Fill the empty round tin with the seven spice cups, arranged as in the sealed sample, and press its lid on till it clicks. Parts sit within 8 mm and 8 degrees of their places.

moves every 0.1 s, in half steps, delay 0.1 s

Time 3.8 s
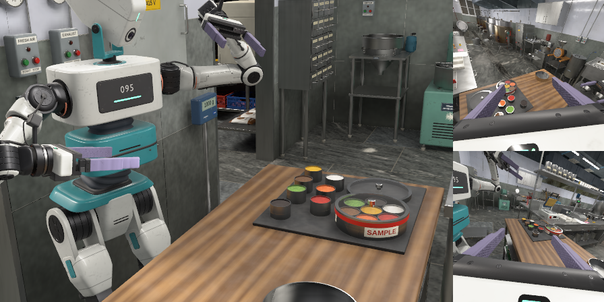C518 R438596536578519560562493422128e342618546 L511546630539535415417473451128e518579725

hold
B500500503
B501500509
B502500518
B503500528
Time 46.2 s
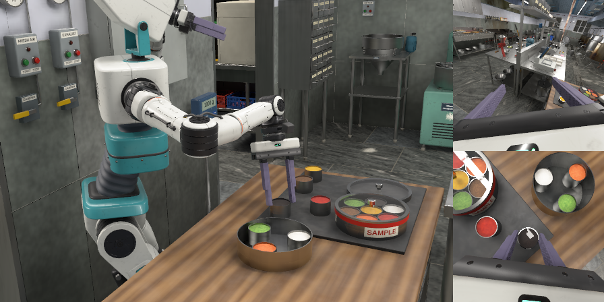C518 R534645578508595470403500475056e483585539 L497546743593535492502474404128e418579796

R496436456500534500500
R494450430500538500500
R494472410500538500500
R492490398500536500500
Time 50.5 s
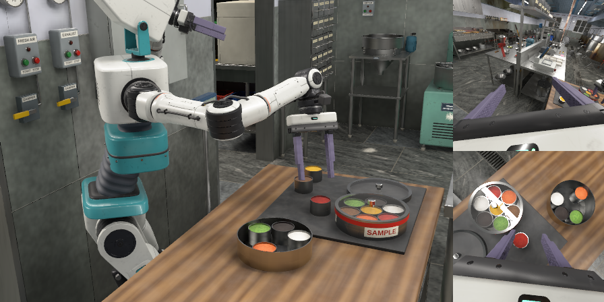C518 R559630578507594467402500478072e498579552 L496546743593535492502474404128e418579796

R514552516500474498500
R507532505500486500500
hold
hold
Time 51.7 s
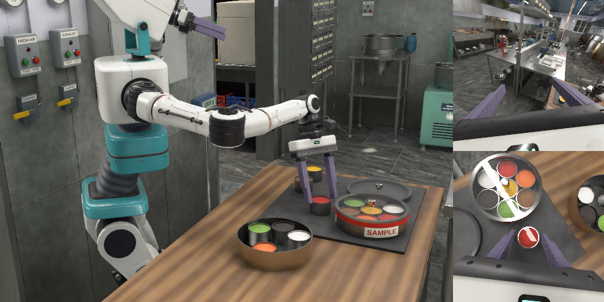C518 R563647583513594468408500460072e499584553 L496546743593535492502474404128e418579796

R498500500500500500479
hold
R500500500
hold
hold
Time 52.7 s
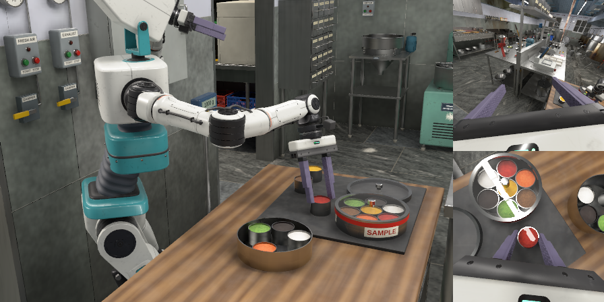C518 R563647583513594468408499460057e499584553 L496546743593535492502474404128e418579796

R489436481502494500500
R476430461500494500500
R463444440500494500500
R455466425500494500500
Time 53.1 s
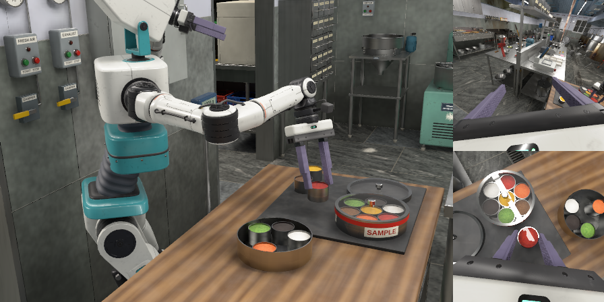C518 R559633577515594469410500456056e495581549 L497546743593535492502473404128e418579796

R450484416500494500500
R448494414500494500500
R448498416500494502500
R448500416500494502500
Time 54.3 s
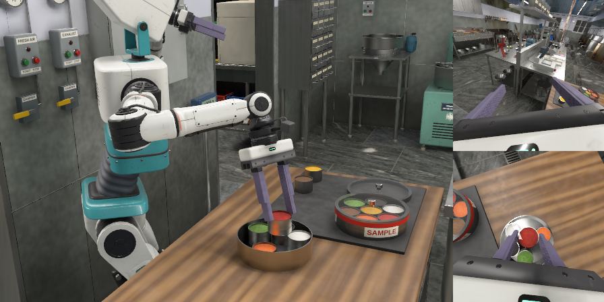C518 R529633528519594471417500444056e445577527 L496546743593535492502474404128e418579796

hold
hold
R517502475500500500504
R532506453
R527510460
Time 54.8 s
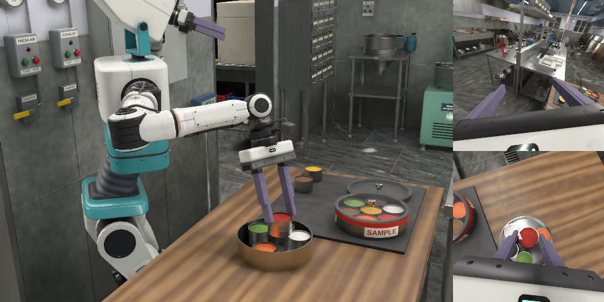C518 R530634526519594471417500444056e445577527 L496546743593535492502473404128e418579796

R517512475
R507518489
R502526498
R500534500
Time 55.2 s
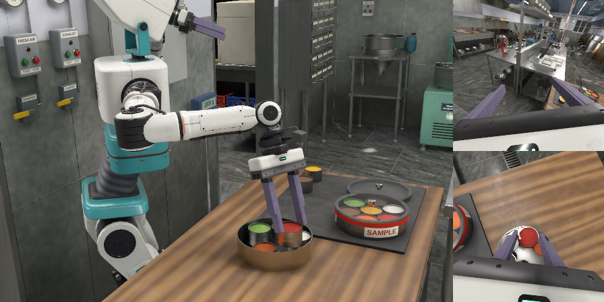C518 R534637519519594471417500444057e448577527 L496546743593535492502474404128e418579796

R500540498
R502536498
R502526500
R500512500
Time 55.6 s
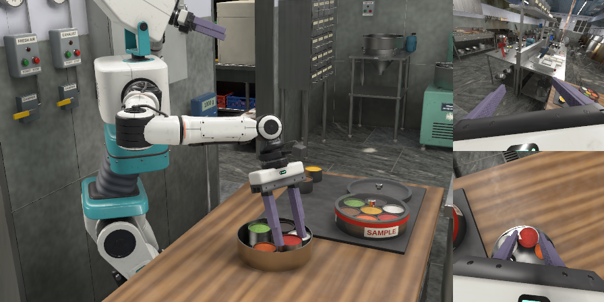C518 R534645519519594471417499444057e448576527 L496546743593535492502474404128e418579796

R498504500
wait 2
R500500500500500500510
R500500500500500500505
hold
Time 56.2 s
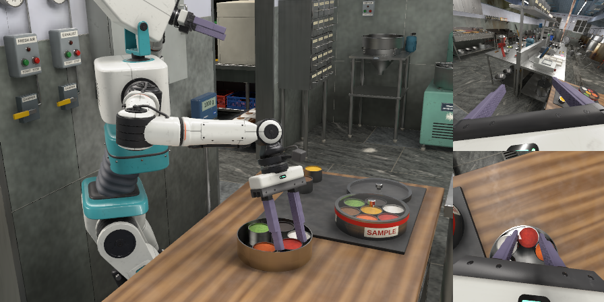C518 R534647519519594471417500444057e448576527 L496546743593535492502474404128e418579796

hold
R500500500
hold
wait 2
R501478504500496500500
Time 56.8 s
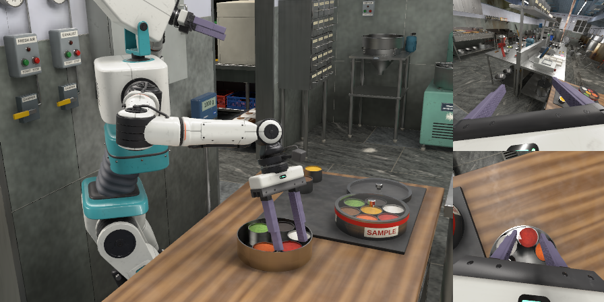C518 R534647519519594471417500444062e448576527 L496546743593535492502474404128e418579796

R504458512502490500503
R510454541502482500500e504508499
R516462574500474500504
R521478594500472500500
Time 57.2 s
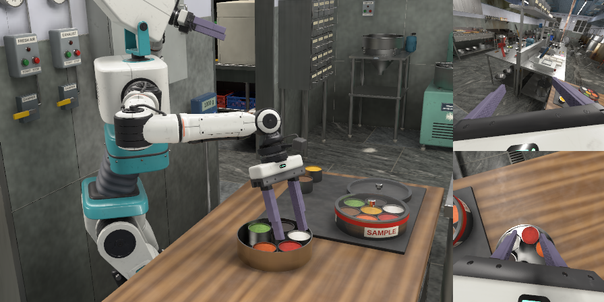C518 R535640523521594474421500438062e447577527 L496546743593535492502474404128e418579796

R522494600500474502500
R522500602500476502500
R522502602500476500503
R522502602500474500500
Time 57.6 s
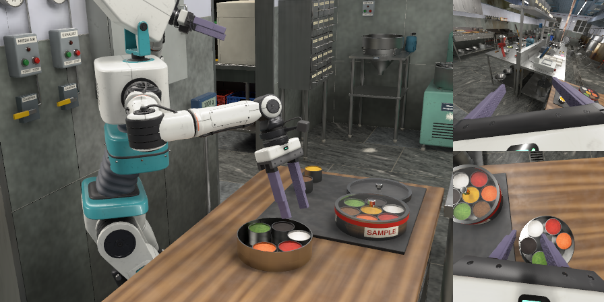C518 R540637545526594478436500423066e455577528 L496546743593535492502474404128e418579796

R522500602502474500500
R522500602502474502500
R520500602500474502503
R520500602500476500500
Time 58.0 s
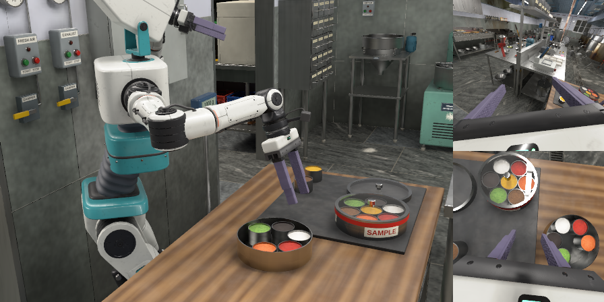C518 R545637568529594484452500412069e467579531 L496546743593535492502474404128e418579796

R522500602502476500500
R522500602502474500500e563500536
R520500600502474500500e564496542
R520500602500476500500e563502546
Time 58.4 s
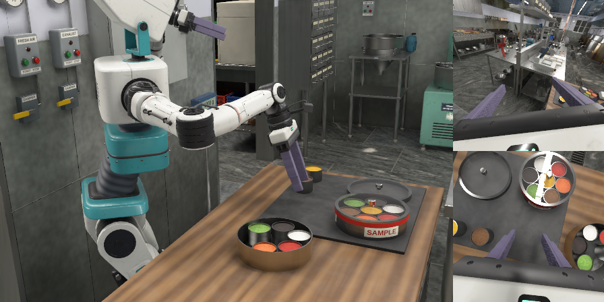C518 R550637590531594490470500405072e482580539 L497546743593535492502474404128e418579796

R520502602500474500500e561504550
R520502602502474500500
R519506596502476500500
R514514575502478500500
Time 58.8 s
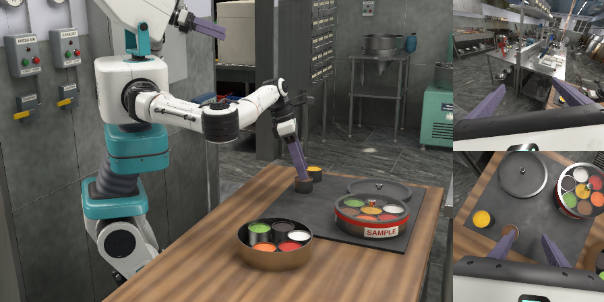C518 R555637613533594496489500401072e496580550 L497546743593535492502474404128e418579796

R509520549502482500500
R505514523500490500500
hold
R500500500
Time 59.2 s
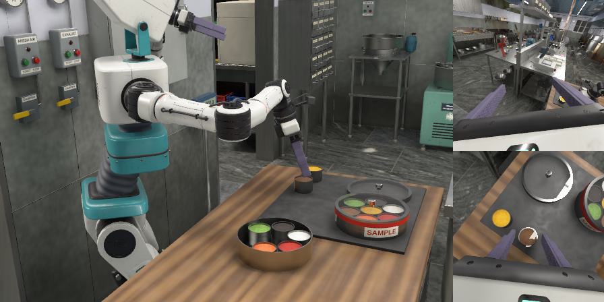C518 R557641625532595500502500400072e502582557 L496546743593535492502474404128e418579796

hold
R500502498
R500512498
R500524500
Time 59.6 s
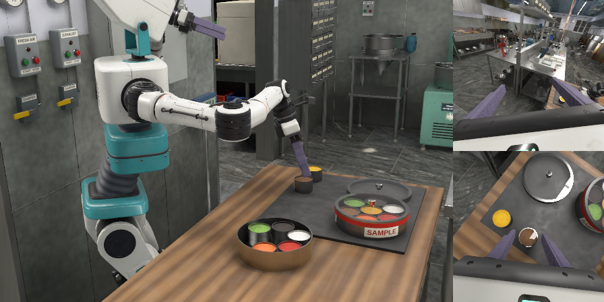C518 R557641625533595500502500400072e502582557 L496546743593535492502474404128e418579796

R500530500
R500528498
R500516498
R500506500
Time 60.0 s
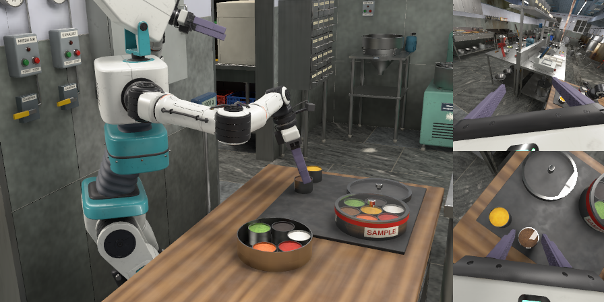C518 R557646625533595500502500400072e502584557 L496546743593535492502474404128e418579796

hold
R500500500500500500479
hold
hold
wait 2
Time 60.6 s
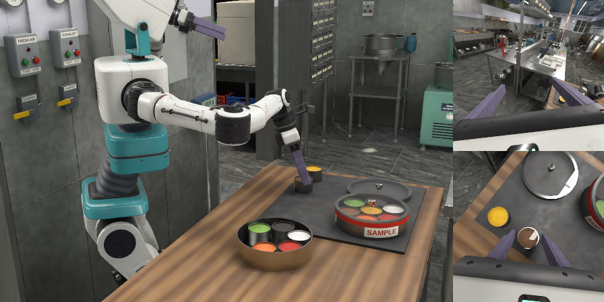C518 R557647625533595500502500400072e502584557 L496546743593535492502474404128e418579796

hold
hold
hold
R500476500500500500490
R497452496
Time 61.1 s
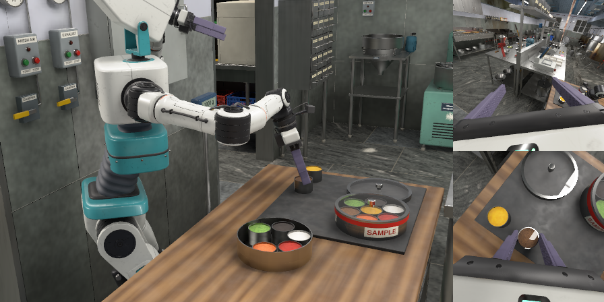C518 R557647624532595500502500400056e502584557 L497546743593535492502474404128e418579796

R489436475500502500500
R477434451
R466450428500504500500
R460472413
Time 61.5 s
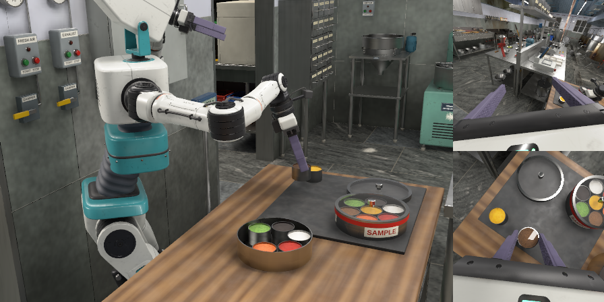C518 R554633617533594500501500400056e498580552 L497546743593535492502473404128e418579796

R457488407500502502500
R455496407500502502500
R455500407
R455500407498502500500
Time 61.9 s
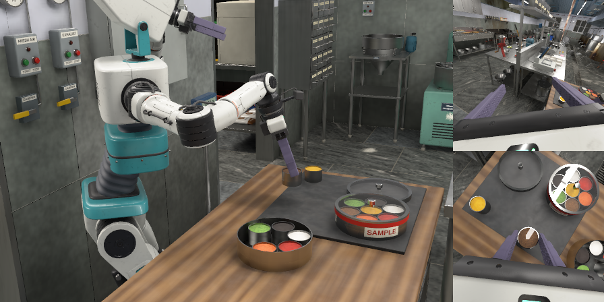C518 R544631597533594500499500400056e481579538 L497546743593535492502473404128e418579796

R455500407500504500500
R457500407
R457500405498502502500e400500476
R455500405498502502500e403506483
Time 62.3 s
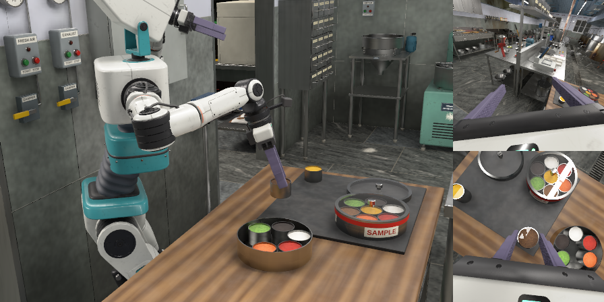C518 R534631576533594499497500400056e458577528 L496546743593535492502473404128e418579796

R455498407500504500500
R455498407
R455500407498502502500
R457500407498502502500e424506506
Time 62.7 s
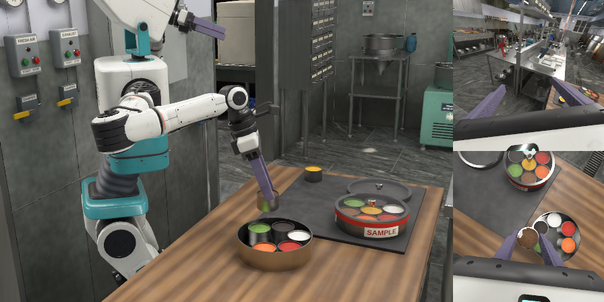C518 R524631555533594499495501400056e435578527 L496546743593535492502474404128e418579796

R457502407498504500500e429510512
R458506413e437508515
R466514432500502500500
R480520454
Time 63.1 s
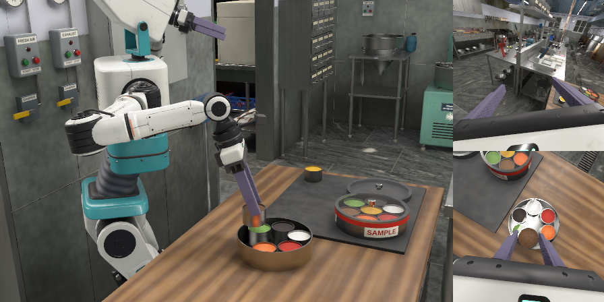C518 R514632536533594498494500400056e419580529 L496546743593535492502474404128e418579796

R491514477
hold
hold
hold
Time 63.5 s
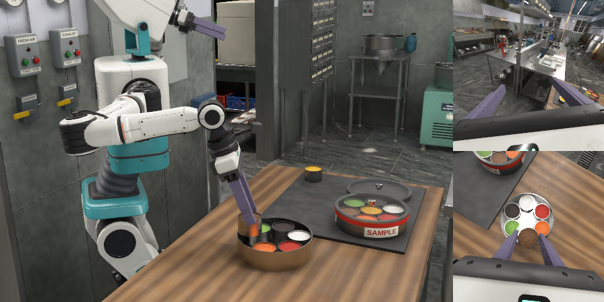C518 R512634531533594498493500400056e415580531 L496546743593535492502474404128e418579796

hold
R500518500500500500505
R500536500
R498544500
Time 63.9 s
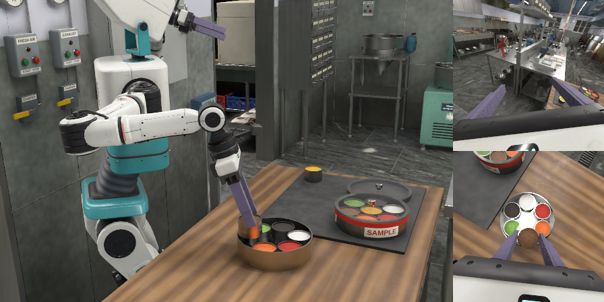C518 R512637531532595498493500400056e416580531 L496546743593535492502474404128e418579796

R498544500e500508502
R498536500
R500524500
R498512500
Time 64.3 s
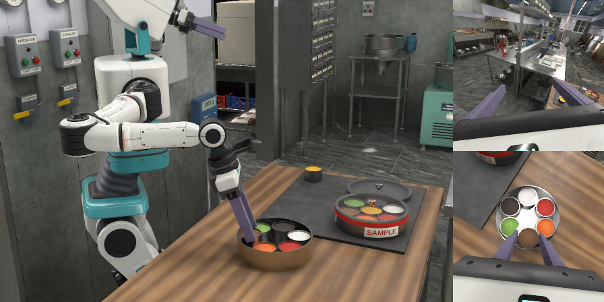C518 R512646531533595498493500400057e415581531 L496546743593535492502474404128e417579796

R498504500
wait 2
R500500500500500500510
R500500500500500500505
hold
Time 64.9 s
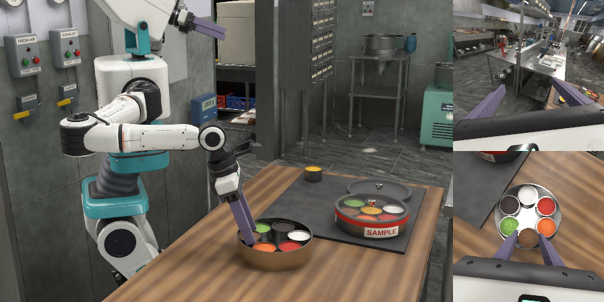C518 R512647531533595498493500400057e415581531 L496546743593535492502474404128e417579796

hold
hold
hold
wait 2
R503474506
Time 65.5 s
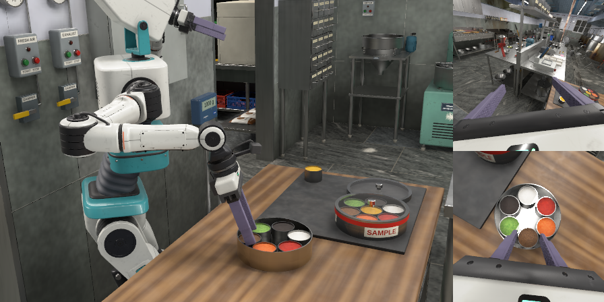C518 R512647531533594498493500400062e415581531 L496546743593535492502474404128e417579796

R508452515500498500503
R522454545500496500500e527496490
R537468578500494500500e548498485
R545484595e569498484
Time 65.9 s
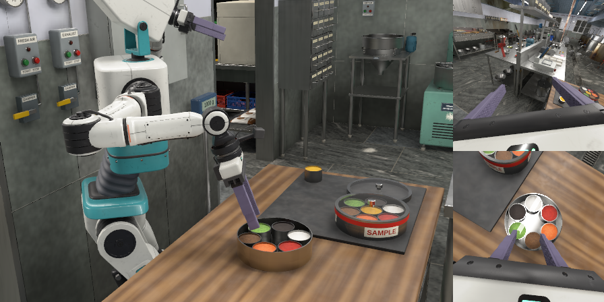C518 R515638539533594498495500400065e417580530 L496546743593535492502474404128e418579796

R548494598500496500500e579496485
R548498598500494500500e587496488
R548500600500494500504
R548500600502494498500
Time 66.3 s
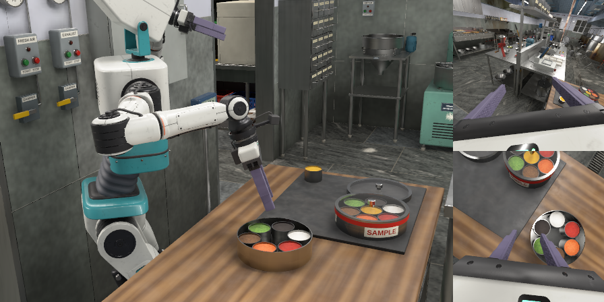C518 R526637560533595499499499400069e435579527 L496546743593535492502474404128e418579796

R548500600502494498500
R546500601500494500500
R548500598500494500503
R548500600
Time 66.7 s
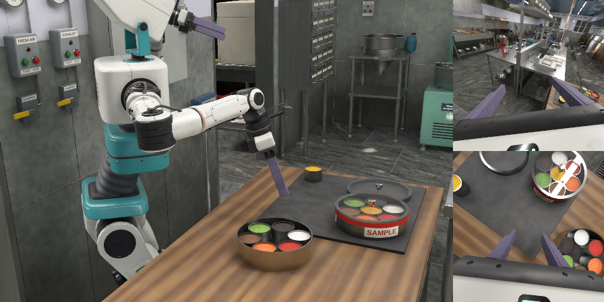C518 R537637583533594501503500400072e458578529 L496546743593535492502474404128e418579796

R548500600502496498500
R548500600502494498500
R548500598500494498500e593496560
R546500599500494500500e588494567
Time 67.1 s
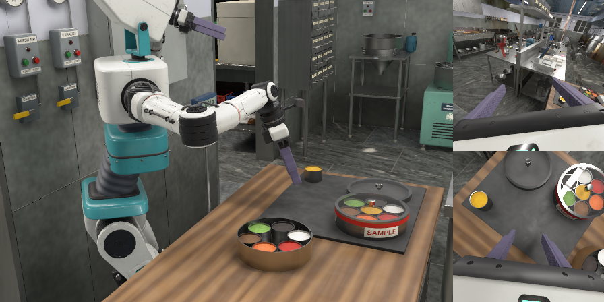C518 R548637605533594502507500400072e482579539 L496546743593535492502474404128e418579796

R546498601502494498500e581498574
R548500600502494498500e573502577
R548500598500494498500e566500582
R548502598500494498500e558500585
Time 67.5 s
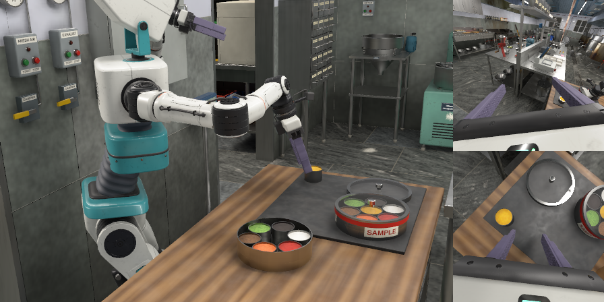C518 R558637627533594503511500401072e501579555 L496546743593535492502474404128e418579796

R545504595502494498500e546496584
R536512574e533502566
R525520549502496498500
R511516525
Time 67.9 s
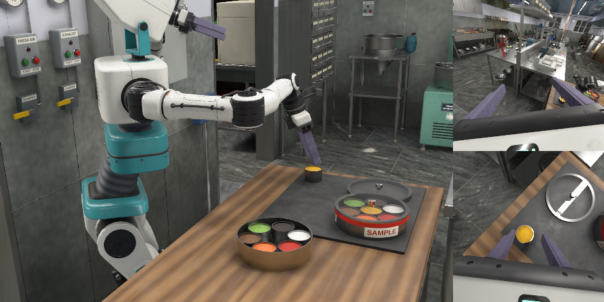C518 R567639646533594504514500401072e512578573 L497546743593535492502473404128e418579796

hold
hold
R500500500500500500500
hold
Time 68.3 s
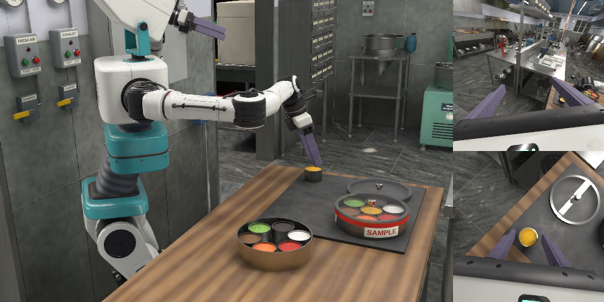C518 R568641647534594505515500401072e513580576 L496546743593535492502474404128e418579796

hold
R502512498
R502524498
R502530500
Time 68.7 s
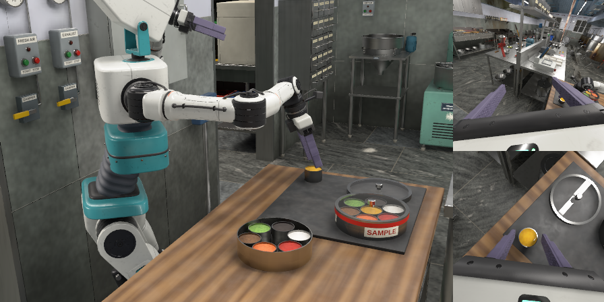C518 R568642647534594505515500401072e513580576 L496546743593535492502474404128e418579796

R502528500
R500516500
hold
hold
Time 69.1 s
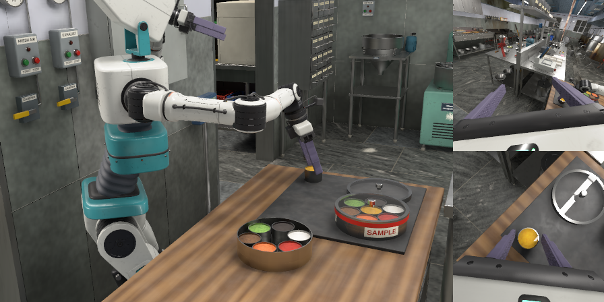C518 R568647647534594505515500401072e513582576 L496546743593535492502474404128e418579796

R500500500500500500479
hold
hold
hold
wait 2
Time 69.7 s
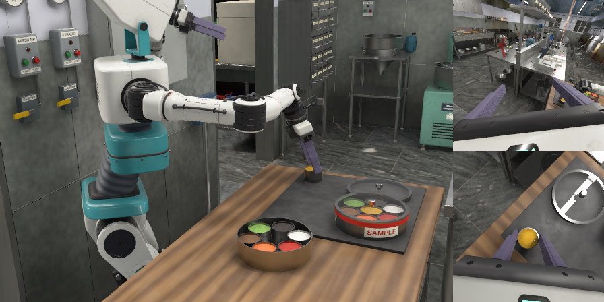C518 R568647647534594505515500401057e513582576 L496546743593535492502474404128e418579796

hold
R500500500500500500490
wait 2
R500476498500504500500
R497450492500508500500
R490434471500512500500
R482432442500516500500
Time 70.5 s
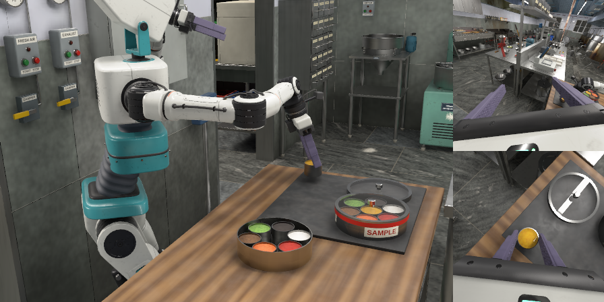C518 R568640646534594504511500401057e513580576 L497546743593535492502473404128e418579796

R472450417500518500500
R466472404500518500500
R464488398500516502500
R463498396498514502500
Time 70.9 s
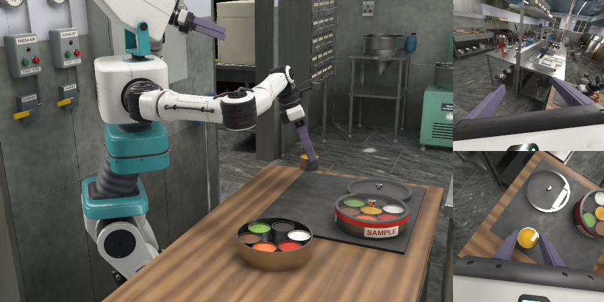C518 R561630627535594500498501400057e506576563 L496546743593535492502473404128e418579796

R463502396498514502500
R463500396500516502500
R463500396500516500500
R463500396498514500500
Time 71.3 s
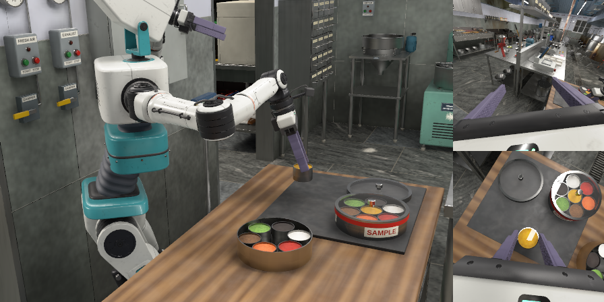C518 R553630604534594496486501401057e492577546 L497546743593535492501473404128e418579796

R464500398498514502500
R464500398500514502500
R463500396500514500500
R463500396498516500500
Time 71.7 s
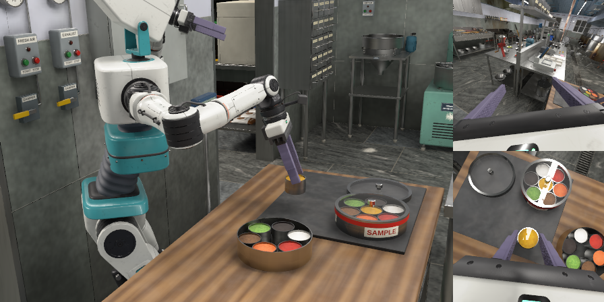C518 R545630581533594492476501403057e473578534 L497546743593535492502473404128e418579796

R464500398498516500500
R464500398500514500500e419508481 Le500500502
R464498398500514500500e421510485
R464498398500516500500e426506490
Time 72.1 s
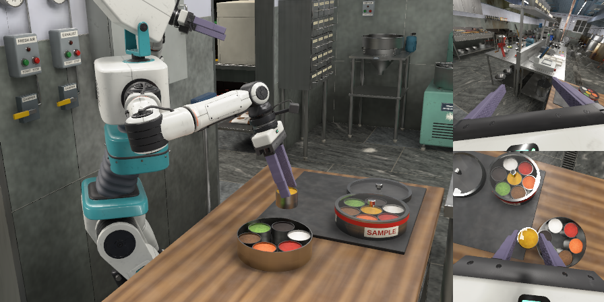C518 R537631558532594489465501406057e454579528 L497546743593535492502474404128e418579796

R464502398498516502500e431506497
R464508402498514502500e439506500
R473514423498512500500e454504500 Le502500502
R481520448498510500500
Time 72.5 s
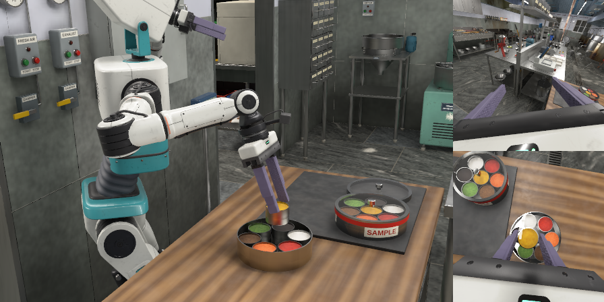C518 R529632537530594485455500411057e438580526 L497546743593535492502474404128e417579796

R490514475498506500500
hold
R500498500
hold
R502500500500500500504
